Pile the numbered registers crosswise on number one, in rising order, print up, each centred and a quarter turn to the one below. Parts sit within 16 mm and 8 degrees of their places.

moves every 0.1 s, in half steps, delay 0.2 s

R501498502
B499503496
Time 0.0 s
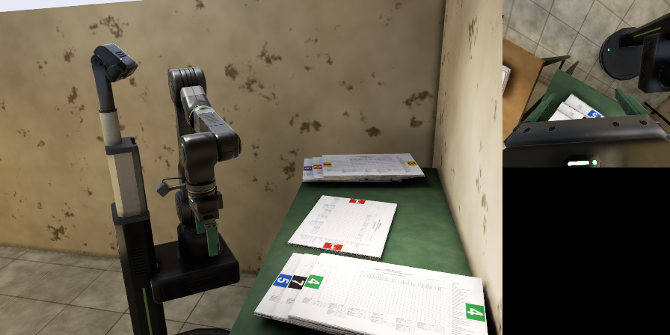C519 R465629483500600500466500594110e450546571

B498510487
B497519474
B496529461
B494537449
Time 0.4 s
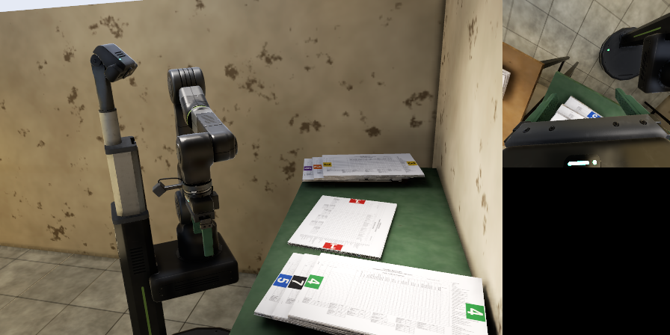C519 R461629484500600500469500595110e449546572

B493544440
R499500503 B493549433
B493553428
B493555426
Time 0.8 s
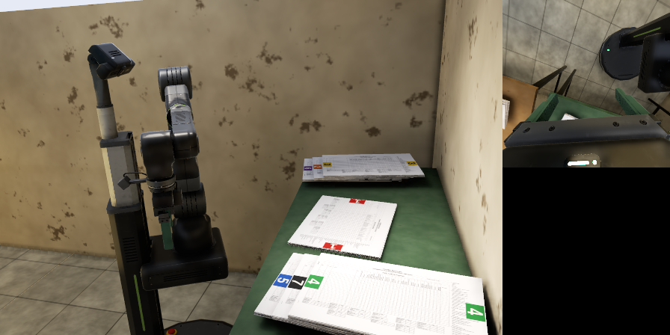C519 R436629495500600500484500599110e439546583

B493555426
B493552428
B494549432
B494544439
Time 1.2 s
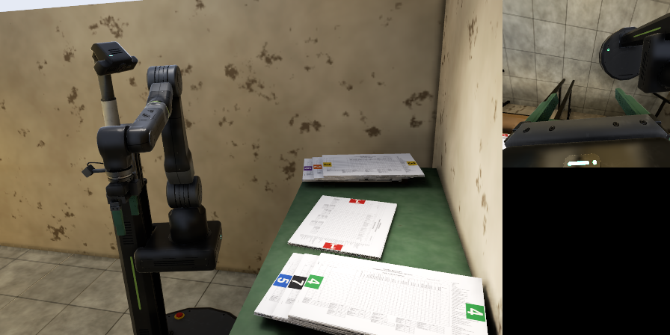C519 R405629518500600500507500600110e428546602

B495537449
B495529460
B496520472
B498511485
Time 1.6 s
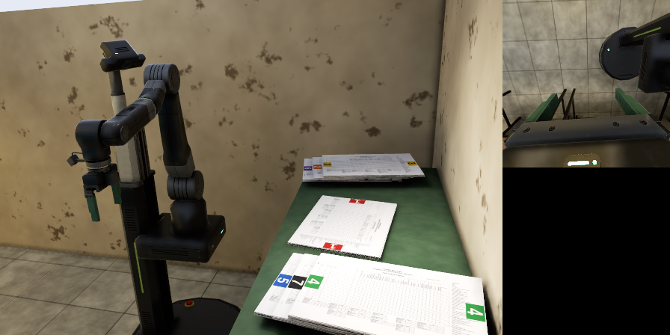C519 R385629541500600500525500597110e422546622

hold
hold
hold
hold
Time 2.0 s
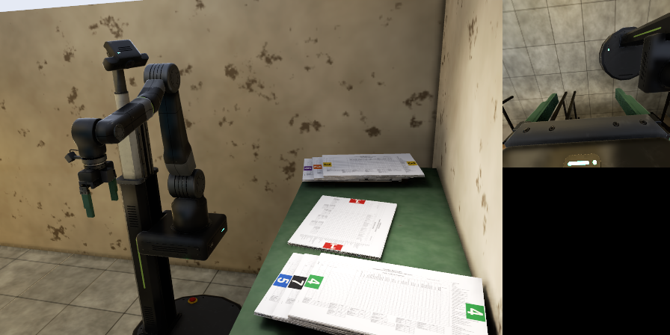C519 R382629544500600500528500596110e421546625

hold
R502494504
R501480502e500482500
R503464501e499464498
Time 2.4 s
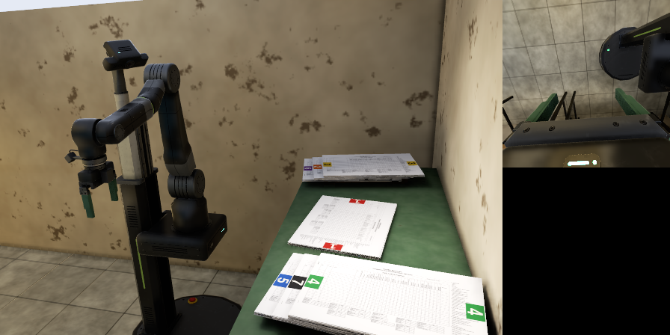C519 R382629544500600500528500596110e421546624

R503456501e499456498
R503456501e500458500
R501462502e499460498
R501478502e499474498
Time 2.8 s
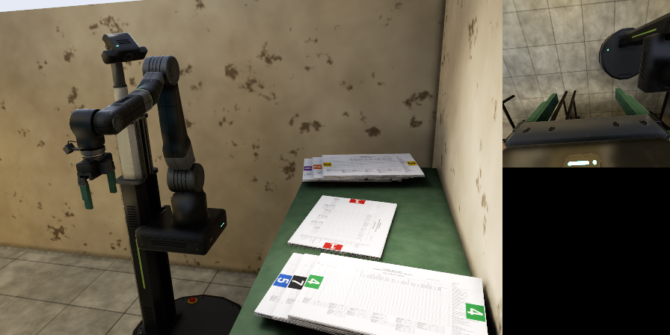C519 R382621544500600500528500596110e421539625

hold
hold
hold
hold
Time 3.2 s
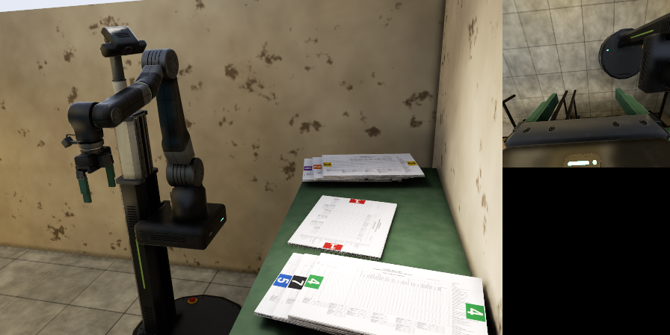C519 R382617544500600500528500596110e421534624

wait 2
R505498502
R511498500498500501500
R516498497
R522500495496500502500
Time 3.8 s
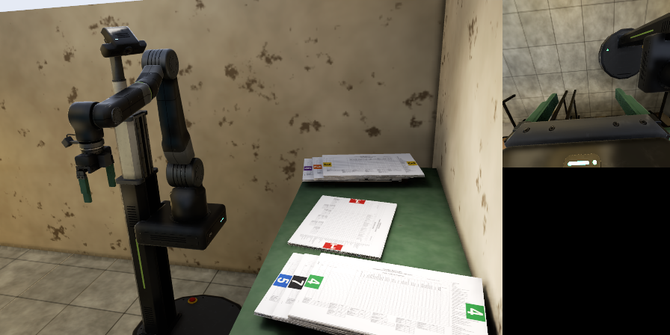C519 R382617544500600500528500596110e421534625

R527500492495502502500
R533498490495502502500
R539496489494502501500
R544498490492500501500
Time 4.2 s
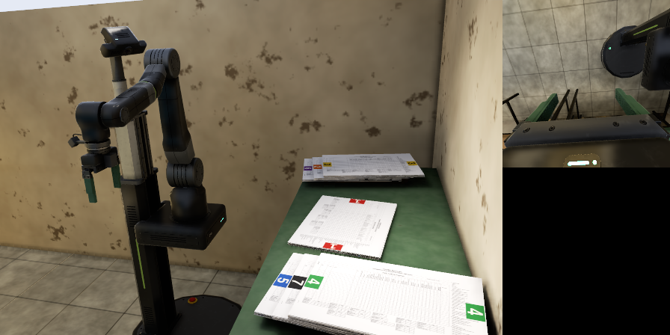C519 R387617543499600497529503596110e423534626

R550498489492500501500
R556498489489502500500
R561496489489502500500
R565496493489502500500
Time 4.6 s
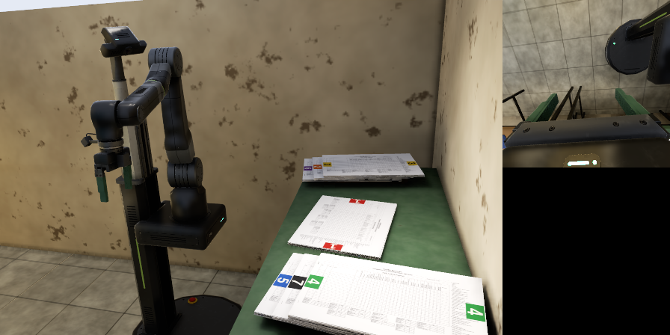C519 R397617540498600491529509595110e425533629

R571496493487502499500
R576496495486502497500
R582496499485502496500
R586494502484502494500
